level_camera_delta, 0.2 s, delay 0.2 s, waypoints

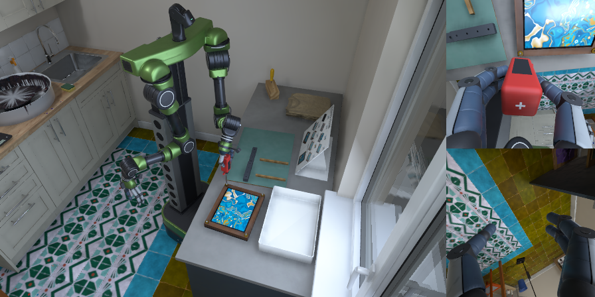R -526 1367 1106, 18 94 -29, 76 -32 -57, 84, tips 0 -51 146, 12 50 147, -12 50 147. L -28 1222 1236, -1 100 0, -50 0 -87, 35, tips 0 26 145, 12 -26 146, -12 -26 146. Base. Camera 1443, -2 67 74, 100 3 0

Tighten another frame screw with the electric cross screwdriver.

R500500500500499500501t500500500i500500500m500500500 L500513501499500501485t500469487i500526491m500526491
